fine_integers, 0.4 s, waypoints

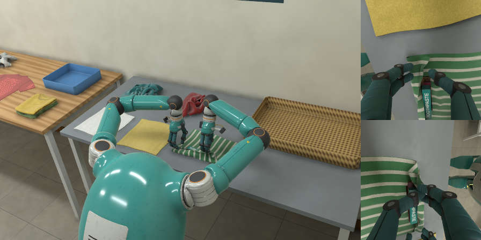R 460 -65 63, -30 0 -95, -95 0 30, 0, tips 0 0 141, 12 1 143, -12 4 145. L 472 97 40, -4 0 -100, 98 -20 -4, 30, tips 0 24 146, 12 -23 147, -12 -22 147. Base. Camera -703 -715 1153, 69 46 -56, 50 -86 -10
45976,-6477,6335,20616,-20592,-3161,0,0,18,14068,1152,70,14319,-1152,385,14472,47227,9723,4047,-24170,-19665,546,2954,0,2401,14561,1152,-2290,14671,-1151,-2236,14659,0,0,0

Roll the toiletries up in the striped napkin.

45980,-6478,6335,20615,-20591,-3157,0,0,1395,13181,1152,-959,13796,-1151,-1045,13715,47200,9766,2352,-24213,-19695,447,3036,0,2390,14585,1151,-2321,14666,-1152,-2254,14655,4,17,0
